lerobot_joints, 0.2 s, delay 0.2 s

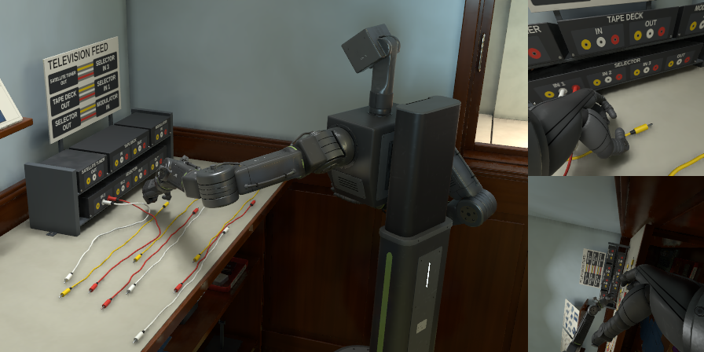R joints -48 10 7 126 131 -57 1, 244 -115 63, 2 86 50, 98 8 -18, 81, tips 13 -11 103, 18 89 104, 4 90 105, -10 90 102, -23 87 86. L joints 46 79 -59 100 60 -34 74, 557 401 43, 28 -46 -84, -85 -52 0, 10, tips 15 -23 91, 15 -55 91, 5 -36 62, -8 -34 55, -18 -33 50. Torso joints 631. Base. Camera -1117 1527 892, 68 -64 -36, -67 -74 3
{"right_j1.pos": -48.5, "right_j2.pos": 10.1, "right_j3.pos": 6.5, "right_j4.pos": 126.3, "right_j5.pos": 131.3, "right_j6.pos": -57.2, "right_j7.pos": 1.0, "right_grip.pos": 100, "right_thumb_x.pos": 12.6, "right_thumb_y.pos": -10.5, "right_thumb_z.pos": 103.2, "right_index_x.pos": 17.7, "right_index_y.pos": 89.1, "right_index_z.pos": 104.2, "right_middle_x.pos": 3.9, "right_middle_y.pos": 90.0, "right_middle_z.pos": 105.4, "right_ring_x.pos": -10.5, "right_ring_y.pos": 90.2, "right_ring_z.pos": 102.1, "right_little_x.pos": -23.4, "right_little_y.pos": 87.0, "right_little_z.pos": 86.2, "left_j1.pos": 46.3, "left_j2.pos": 79.3, "left_j3.pos": -59.3, "left_j4.pos": 99.8, "left_j5.pos": 60.1, "left_j6.pos": -33.8, "left_j7.pos": 74.5, "left_grip.pos": 12, "left_thumb_x.pos": 14.6, "left_thumb_y.pos": -23.3, "left_thumb_z.pos": 90.5, "left_index_x.pos": 14.8, "left_index_y.pos": -55.4, "left_index_z.pos": 91.4, "left_middle_x.pos": 5.1, "left_middle_y.pos": -36.4, "left_middle_z.pos": 62.0, "left_ring_x.pos": -8.1, "left_ring_y.pos": -33.7, "left_ring_z.pos": 55.4, "left_little_x.pos": -18.2, "left_little_y.pos": -32.8, "left_little_z.pos": 49.7, "t1.pos": 630.6, "forward.pos": 0.0, "left.pos": 0.0, "turn_left.pos": 0.0}

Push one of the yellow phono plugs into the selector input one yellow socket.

{"right_j1.pos": -48.5, "right_j2.pos": 10.1, "right_j3.pos": 6.5, "right_j4.pos": 126.3, "right_j5.pos": 131.3, "right_j6.pos": -57.2, "right_j7.pos": 1.0, "right_grip.pos": 100, "right_thumb_x.pos": 12.5, "right_thumb_y.pos": -10.3, "right_thumb_z.pos": 103.3, "right_index_x.pos": 17.8, "right_index_y.pos": 89.0, "right_index_z.pos": 104.3, "right_middle_x.pos": 3.3, "right_middle_y.pos": 89.6, "right_middle_z.pos": 105.3, "right_ring_x.pos": -10.6, "right_ring_y.pos": 89.9, "right_ring_z.pos": 102.2, "right_little_x.pos": -23.7, "right_little_y.pos": 88.4, "right_little_z.pos": 85.9, "left_j1.pos": 46.1, "left_j2.pos": 75.2, "left_j3.pos": -59.3, "left_j4.pos": 98.9, "left_j5.pos": 55.0, "left_j6.pos": -35.4, "left_j7.pos": 78.2, "left_grip.pos": 13, "left_thumb_x.pos": 14.7, "left_thumb_y.pos": -23.3, "left_thumb_z.pos": 90.5, "left_index_x.pos": 14.5, "left_index_y.pos": -55.6, "left_index_z.pos": 91.4, "left_middle_x.pos": 4.7, "left_middle_y.pos": -36.6, "left_middle_z.pos": 61.9, "left_ring_x.pos": -8.1, "left_ring_y.pos": -33.3, "left_ring_z.pos": 54.6, "left_little_x.pos": -18.0, "left_little_y.pos": -32.8, "left_little_z.pos": 49.6, "t1.pos": 630.5, "forward.pos": 0.2, "left.pos": 0.1, "turn_left.pos": 0.0}
